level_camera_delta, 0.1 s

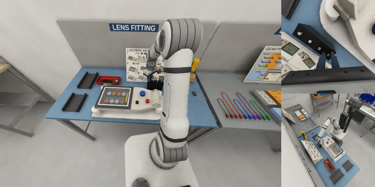R 76 550 594, 0 100 1, -74 0 -67, 16. Base. Head -8 51. Camera 641, 0 78 63, 100 0 0

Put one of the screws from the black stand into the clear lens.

R500499499500500500484 B500500500
